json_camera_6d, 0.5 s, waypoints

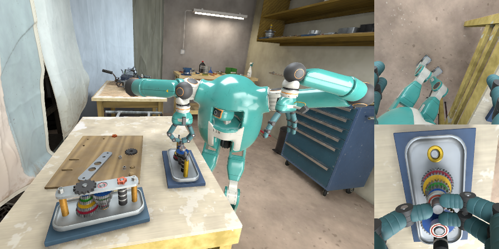R -28 81 878, -7 93 35, 98 -1 21, 6, tips 0 -13 128, 12 11 130, -12 9 129. L 373 31 790, -7 93 36, -90 10 -43, 126, tips 0 75 145, 12 -74 147, -12 -74 147. Base. Camera 503, 7 -93 -36
{"right": {"position": [-0.028, 0.081, 0.878], "rotation": [-0.196, -0.355, 0.914, 0.978, -0.006, 0.207], "gripper": 0.006, "thumb": [0.000, -0.013, 0.128], "index": [0.012, 0.011, 0.130], "middle": [-0.012, 0.009, 0.129]}, "left": {"position": [0.373, 0.031, 0.790], "rotation": [0.433, 0.349, -0.831, -0.899, 0.099, -0.426], "gripper": 0.126, "thumb": [0.000, 0.075, 0.145], "index": [0.012, -0.074, 0.147], "middle": [-0.012, -0.074, 0.147]}, "base": [0.000, 0.000, 0.000]}

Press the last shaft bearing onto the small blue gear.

{"right": {"position": [-0.026, 0.071, 0.875], "rotation": [-0.196, -0.353, 0.915, 0.978, -0.004, 0.208], "gripper": 0.008, "thumb": [0.000, -0.014, 0.130], "index": [0.012, 0.013, 0.131], "middle": [-0.012, 0.013, 0.131]}, "left": {"position": [0.373, 0.031, 0.791], "rotation": [0.433, 0.349, -0.831, -0.899, 0.099, -0.427], "gripper": 0.126, "thumb": [0.000, 0.075, 0.145], "index": [0.012, -0.074, 0.147], "middle": [-0.012, -0.074, 0.147]}, "base": [0.000, 0.000, 0.000]}
